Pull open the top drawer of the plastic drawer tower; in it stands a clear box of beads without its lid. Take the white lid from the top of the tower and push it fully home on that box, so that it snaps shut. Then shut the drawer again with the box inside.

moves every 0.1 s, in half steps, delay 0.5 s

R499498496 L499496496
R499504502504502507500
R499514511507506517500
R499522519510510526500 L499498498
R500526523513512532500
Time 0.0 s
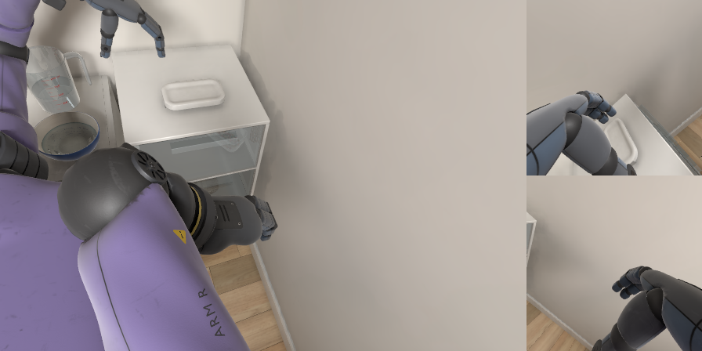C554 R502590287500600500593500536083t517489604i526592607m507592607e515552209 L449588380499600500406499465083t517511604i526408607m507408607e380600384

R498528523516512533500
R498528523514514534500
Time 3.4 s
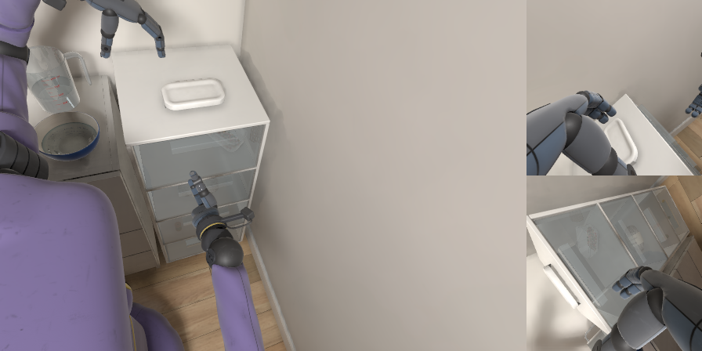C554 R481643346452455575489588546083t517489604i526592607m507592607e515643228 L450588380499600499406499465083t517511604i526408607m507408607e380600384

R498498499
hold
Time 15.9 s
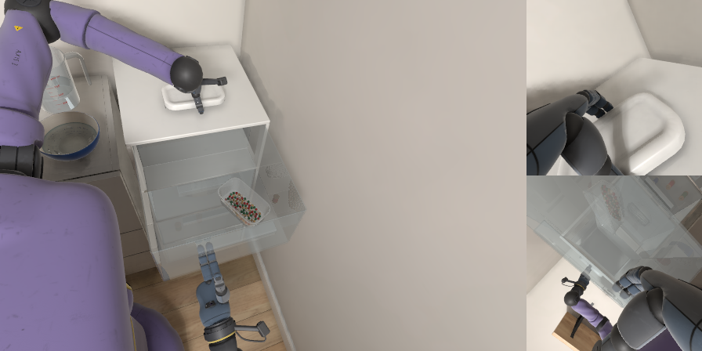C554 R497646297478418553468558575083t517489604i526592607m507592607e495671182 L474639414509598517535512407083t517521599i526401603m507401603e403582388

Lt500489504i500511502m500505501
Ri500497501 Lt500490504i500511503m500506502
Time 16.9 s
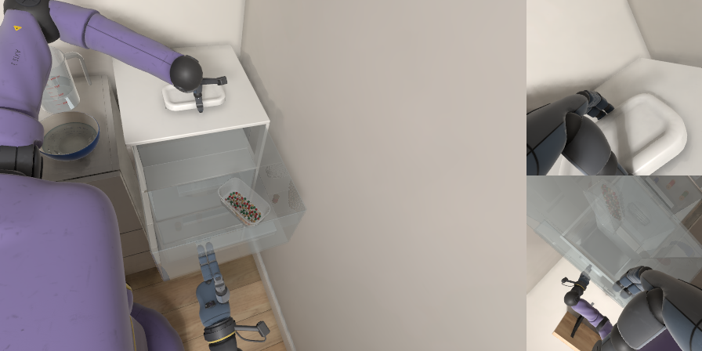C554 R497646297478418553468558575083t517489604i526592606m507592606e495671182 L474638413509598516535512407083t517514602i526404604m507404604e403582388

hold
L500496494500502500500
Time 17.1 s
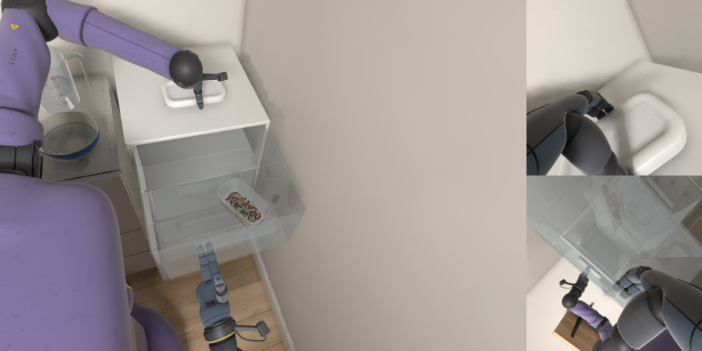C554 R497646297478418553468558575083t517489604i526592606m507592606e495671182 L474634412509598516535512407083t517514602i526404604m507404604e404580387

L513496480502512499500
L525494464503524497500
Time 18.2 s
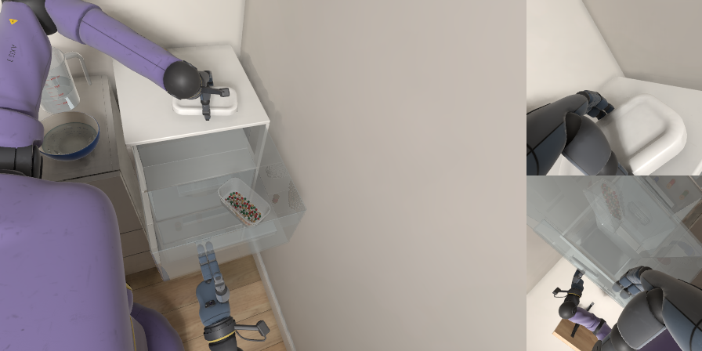C554 R497646297478418553468558575083t517489604i526592606m507592606e495671182 L485632398517597516504516401083t517514602i526404604m507404604e407576386

L555508407503534497500
L547534418503534497500
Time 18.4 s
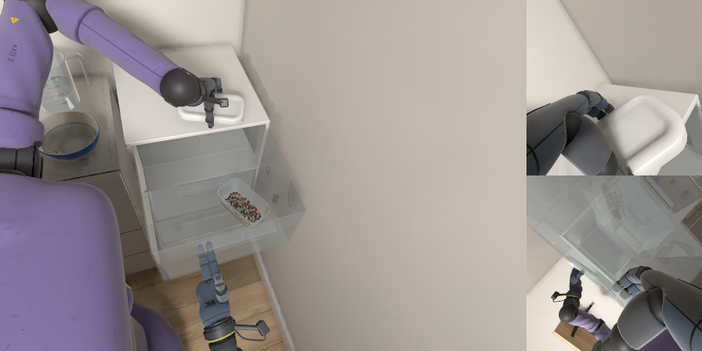C554 R497646297478418553468557575083t517489604i526592606m507592606e495671182 L489632393520597515494517402083t517515602i526404605m507404605e408575386

L538562435503532495500
L523586462503528495500
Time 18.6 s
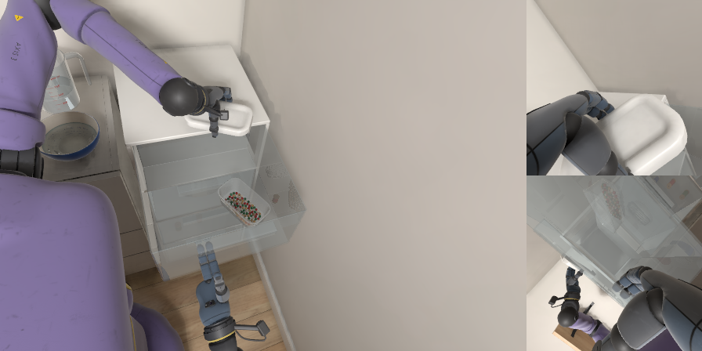C554 R497646297478418553468557575083t517489604i526592606m507592606e495671182 L495632385524596514480519404083t516515602i526404605m507404605e412572385

L509600487503524497500
L501604498503522497500
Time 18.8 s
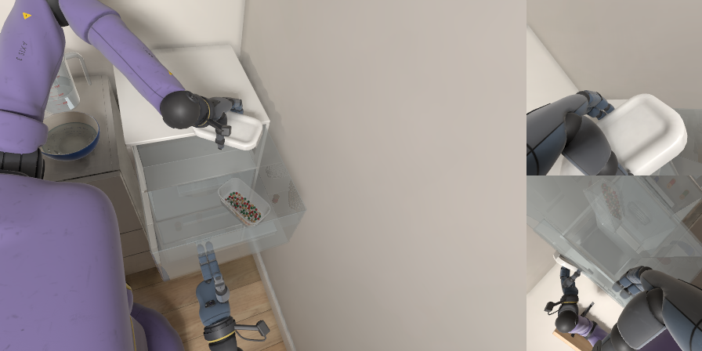C554 R497646297478418553468557575083t517489604i526592606m507592606e495671182 L501632375527595513469521407083t516515602i526404605m507404605e419568383

L501598498501520498500
L503584497501520498500
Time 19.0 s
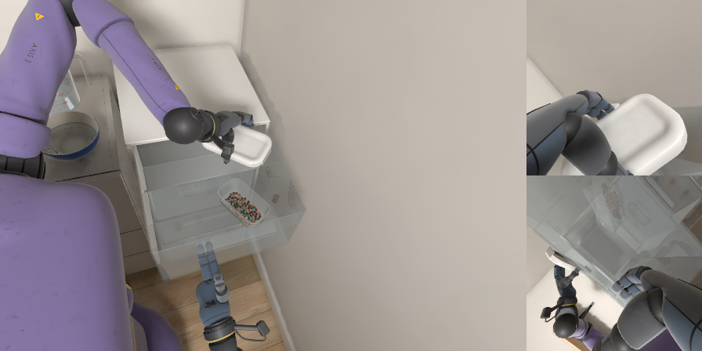C554 R497646297478418553468557575083t517489604i526592606m507592606e495671182 L506635366529595510457523412083t516515602i526404605m507404605e427567381

L503568495504520499500
L501538496502512499500t499494502m500508502
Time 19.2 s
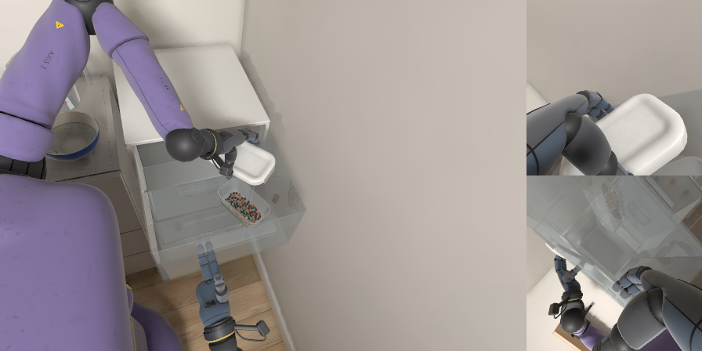C554 R497646297478418553468557575083t517489604i526592606m507592606e495671182 L509645361532594508449524418083t516515602i526404605m507404605e434570381

hold
hold
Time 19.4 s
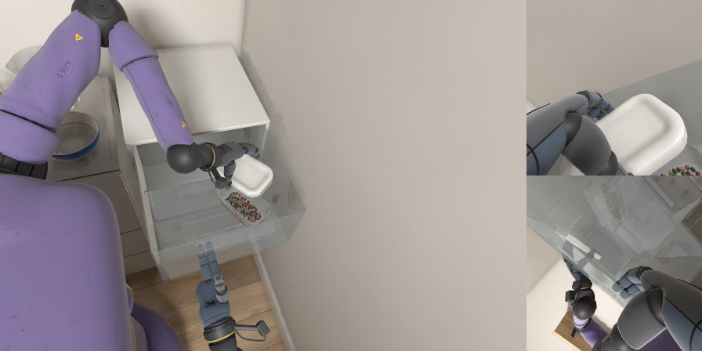C554 R497646297478418553468557575083t517489604i526592606m507592606e495671182 L510659361533594506441526424083t516515602i526405605m507404605e439581383

hold
hold
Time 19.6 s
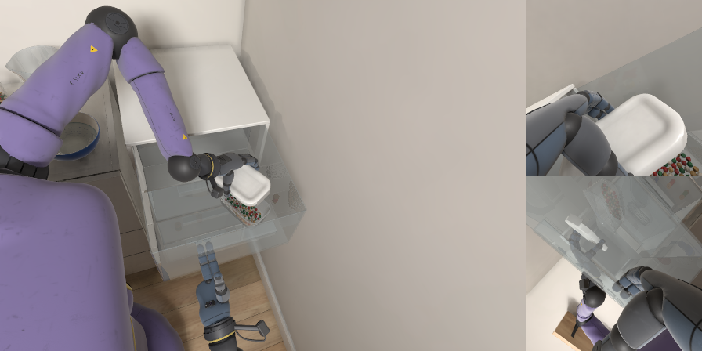C554 R497646297478418553468557575083t517489604i526592606m507592606e495671182 L510666361534594504437526427083t516515602i526405605m507404605e440583383

hold
hold
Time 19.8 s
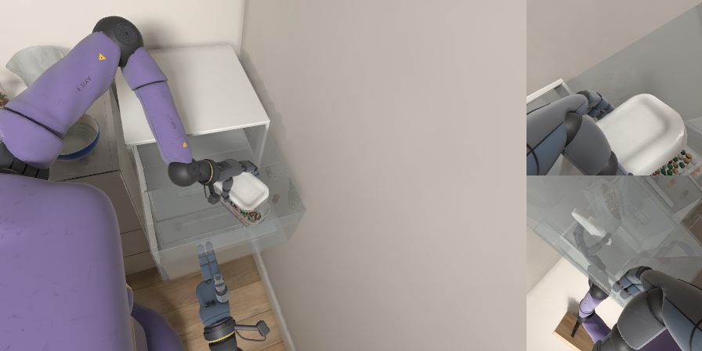C554 R497646297478418553468558575083t517489604i526592607m507592607e495671182 L511672361534594503433527431083t516515602i526405605m507405605e441587384

L502494499
hold
Ri500498501
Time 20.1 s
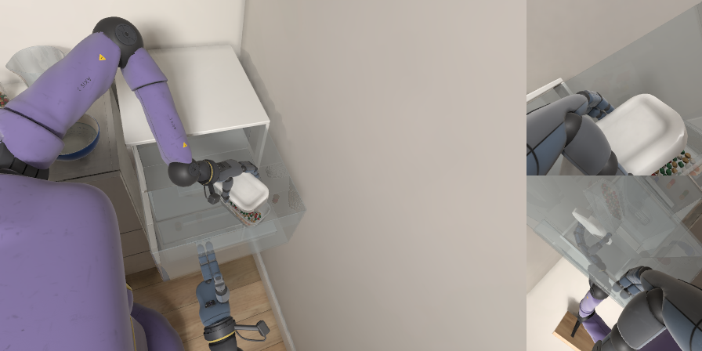C554 R497646297478418553468557575083t517489604i526592607m507592607e495671182 L511671361535594503433527431083t516516602i526405605m507405605e441587384

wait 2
Rm500497501 L500504485501498498500
L503512474501496498500
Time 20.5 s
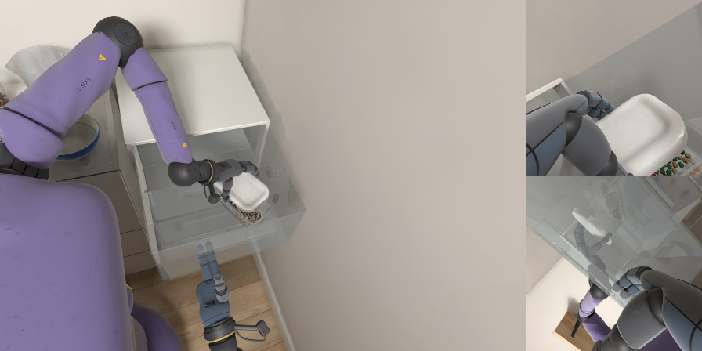C554 R497646297478418553468557575083t517489604i526592607m507592607e495671182 L511671361535594503433527430083t516516602i526405605m507405605e441587384

L504516470501496498500
L504514472501494498500
L503512480501496498500
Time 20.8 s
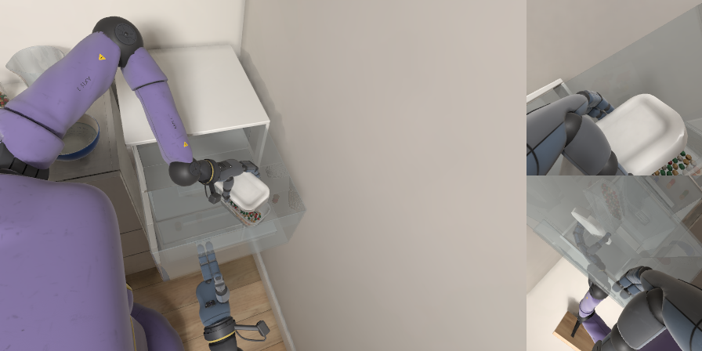C554 R497646297478418553468557575083t517489604i526592607m507592607e495671182 L511671361535594503433527431083t516516602i526405605m507405605e441587384

L500510494
L498508499
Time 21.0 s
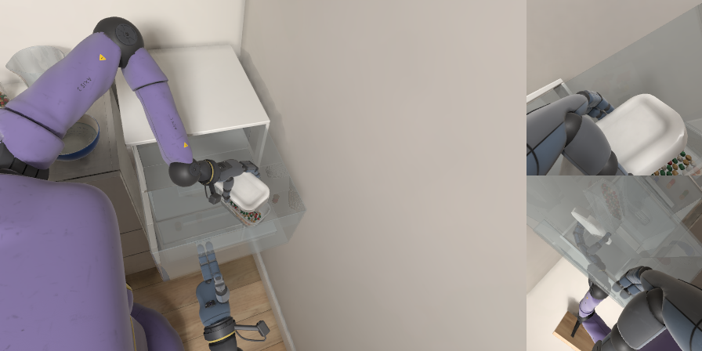C554 R497646297478418553468558575083t517489604i526592607m507592607e495671182 L511672359535593504434528430083t516516602i526405605m507405605e444588383

L499508498
L504504499
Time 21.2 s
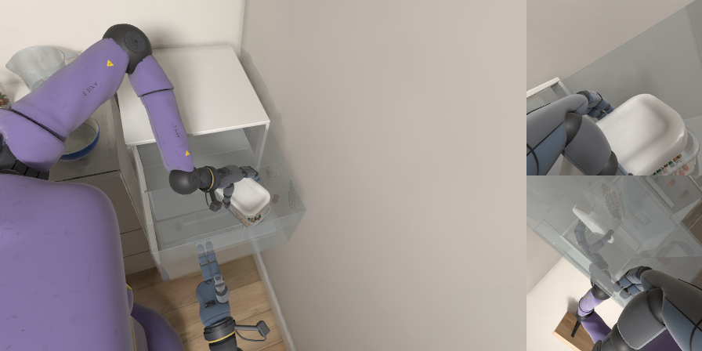C554 R497646297478418553468557575083t517489604i526592607m507592607e495671182 L512674356536593505436529429083t516516602i526405605m507405605e448591381

L510500499
L512498499
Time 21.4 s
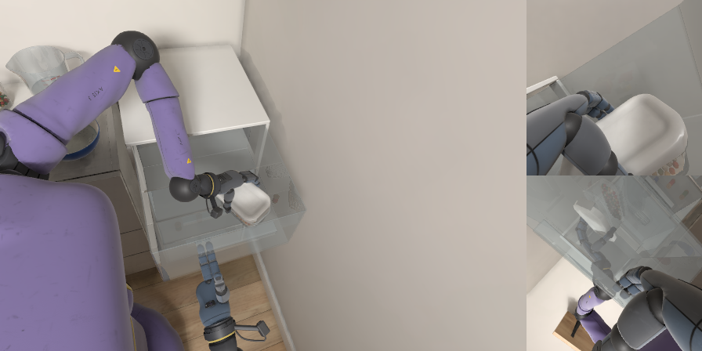C554 R497646297478418553468557575083t517489604i526592607m507592607e495671182 L512676355536593506437529428083t516516602i526405605m507405605e450592381

L512498499
L510500499503500503500
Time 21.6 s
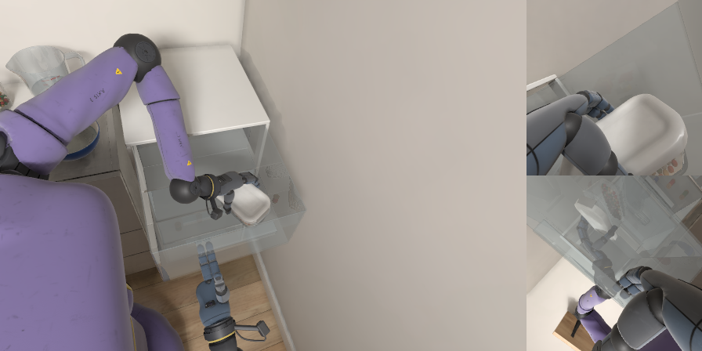C554 R497646297478418553468558575083t517489604i526592607m507592607e495671182 L512677355537593506437529428083t516516602i526405605m507405605e450592381

L506500500506498507500
Rm500497500 L504502501509498508500
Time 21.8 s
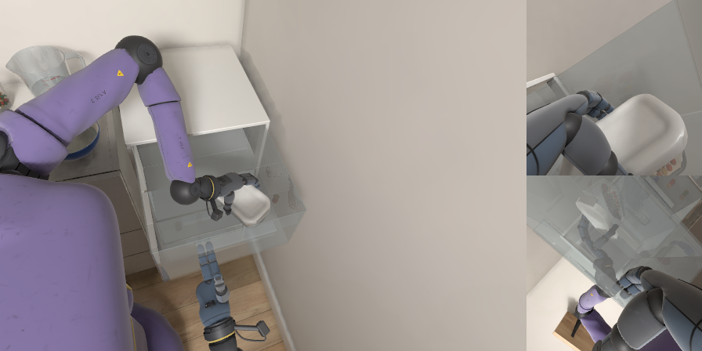C554 R497646297478418553468558575083t517489604i526592607m507592607e495671182 L513678355537593506437529428083t516516602i526405605m507405605e451593380

Ri500498500 L507502502507498509500e514504492
L505504503499498511500e499508502
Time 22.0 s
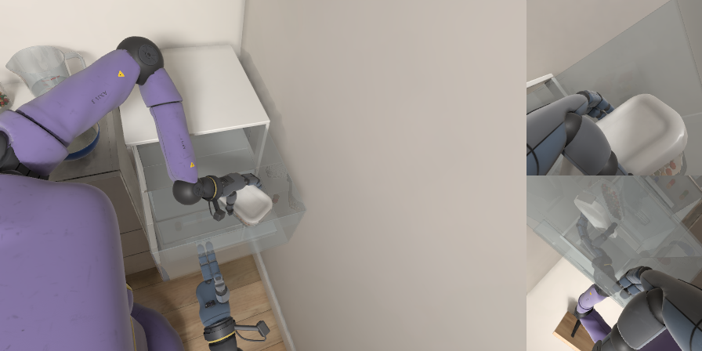C554 R497646297478418553468558575083t517489604i526592607m507592607e495671182 L515678355537593506437529428083t516516602i526405605m507405605e452593380

L503506503489500513500
L501506504485500513500
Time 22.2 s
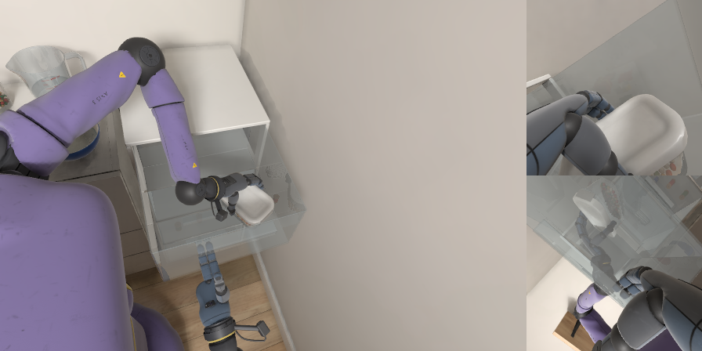C554 R497646297478418553468558575083t517489604i526592607m507592607e495671182 L515678355536593506437529428083t516516602i526405605m507405605e452593379

L503504503485500513500
L500504500
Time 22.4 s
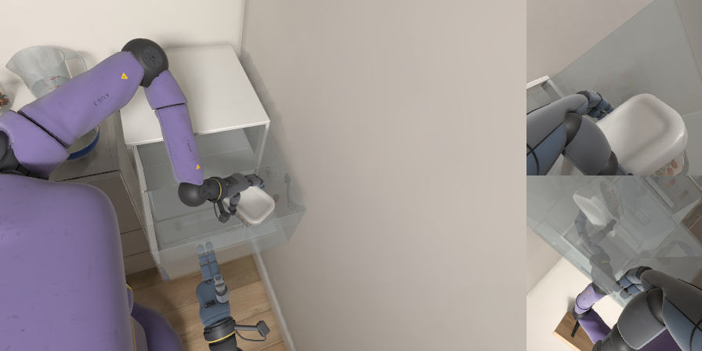C554 R497646297478418553468558575083t517489604i526592607m507592607e495671182 L516679355533594510436530429083t516516602i526405605m507405605e454593378

Rm500497501 L498506499497500503500
hold
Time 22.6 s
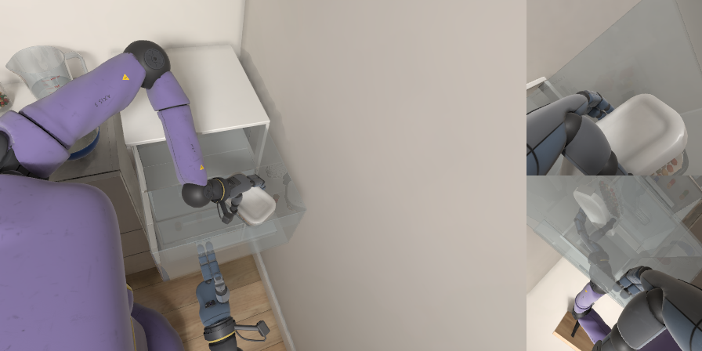C554 R497646297478418553468557575083t517489604i526592606m507592606e495671182 L517679356529595510436527428083t516516602i526405605m507405605e454593378

hold
L498506499
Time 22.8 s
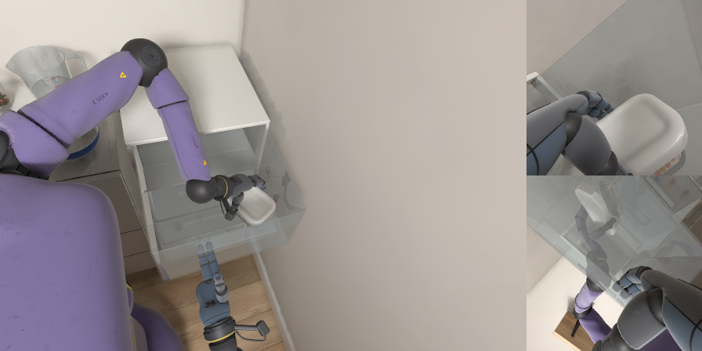C554 R497646297478418553468557575083t517489604i526592606m507592606e495671182 L517681356523597503434518427083t516516602i526405605m507405605e452592379

Ri500497501 L498512499t500493502i500514503m500509502
L498514499
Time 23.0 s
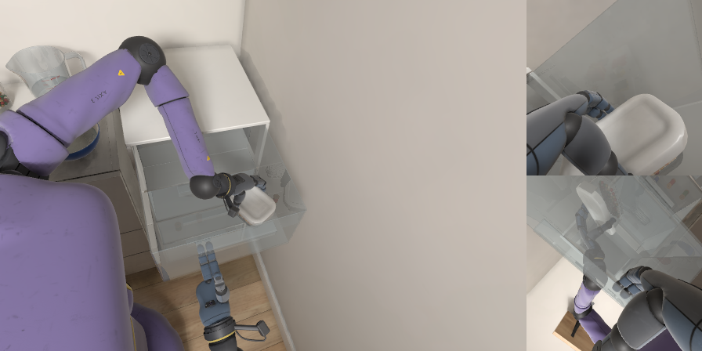C554 R497646297478418553468557575083t517489604i526592606m507592606e495671182 L517681356521598501434515426083t516516602i526405605m507405605e452592379

L498516499
L496516499
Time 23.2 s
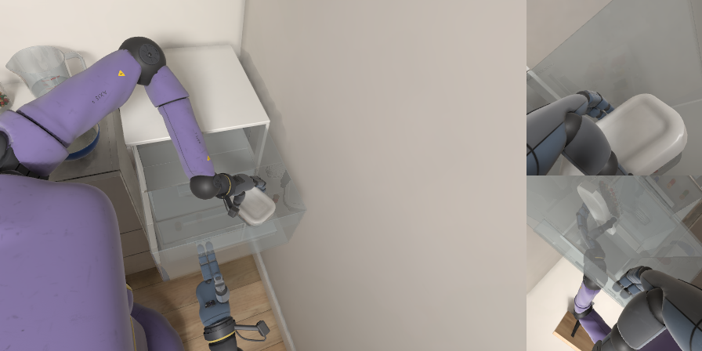C554 R497646297478418553468557575083t517489604i526592606m507592606e495671182 L517682356520598500434514426083t516516602i526405605m507405605e452592379

L496514499t500489503i500512502m500506501
L496506499
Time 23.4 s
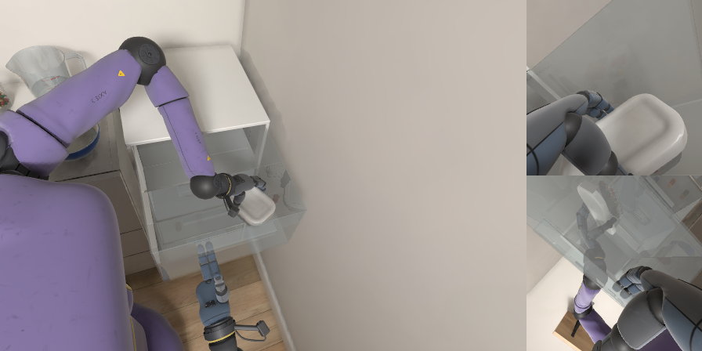C554 R497646297478418553468557575083t517489604i526592606m507592606e495671182 L517682356521598500434514426083t516516602i526405605m507405605e453593379

L496496499
Rm500497501 L498486499
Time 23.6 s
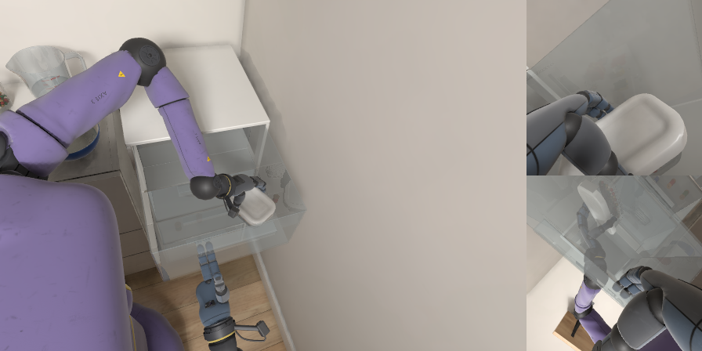C554 R497646297478418553468557575083t517489604i526592606m507592606e495671182 L517682356521598500434514426083t517515602i526405605m507405605e453593379

Ri500497501 L498478499
L499480498
Rm500497501
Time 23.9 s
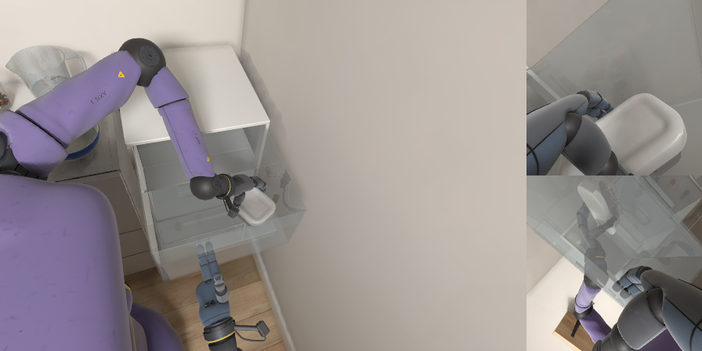C554 R497646297478418553468557575083t517489604i526592606m507592606e495671182 L517683356521598500434514426083t517515602i526404605m507404605e453593379

hold
hold
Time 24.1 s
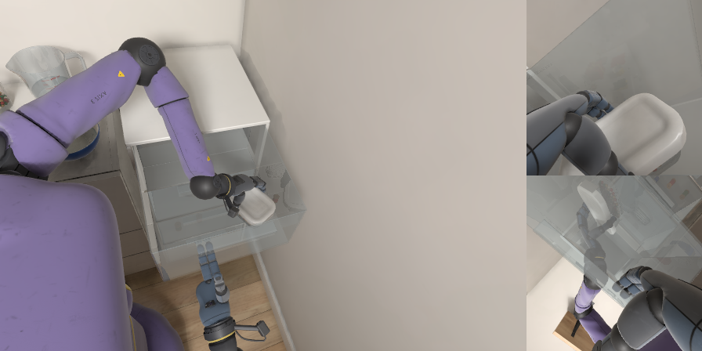C554 R497646297478418553467557575083t517489604i526592606m507592606e495671182 L517682356520598500434513426083t518513602i526403604m507403604e452592379

Ri500498501 L498506499
L498514499t498494501i500510502m500506501
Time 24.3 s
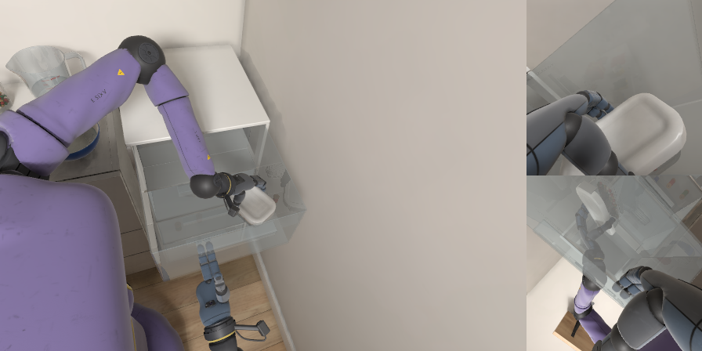C554 R497646297478418553467557575083t517489604i526592607m507592607e495671182 L517681356520598500434513426083t518513602i526403604m507403604e452592379

L498510499t500498501i500503501m500502501
Lt500501499i500499499m500499499
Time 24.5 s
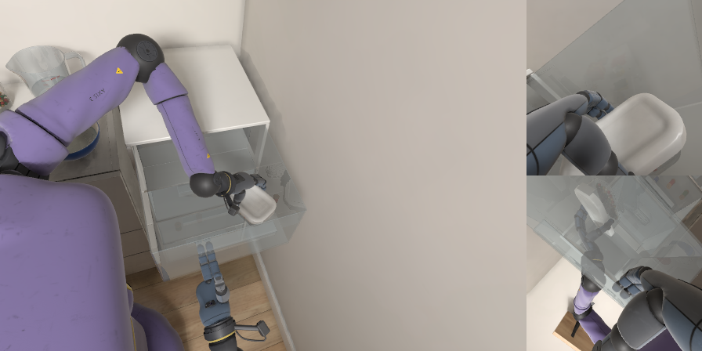C554 R497646297478418553468557575083t517489604i526592607m507592607e495671182 L517680356520598500434514426083t518513602i526403604m507403604e452591380

Lt499503498i500497498m500497498
Rm500497501 L499498498t500504498i500495497m500495497
